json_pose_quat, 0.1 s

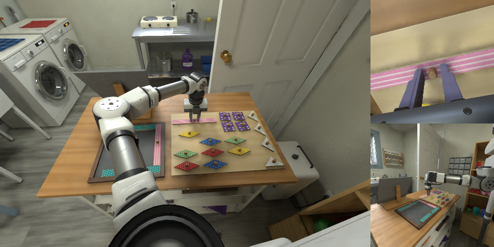R 772 -227 851, 0 0 -100, -22 -98 0, 26. Base. Camera 246 -22 1431, 65 -19 -74, -28 -96 0
{"arm": {"position": [0.772, -0.227, 0.851], "rotation": [0.001, -0.994, 0.110, -0.001], "gripper": 0.026}, "base": [0.000, 0.000, 0.000]}

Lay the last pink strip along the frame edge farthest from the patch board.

{"arm": {"gripper": 0.000}}
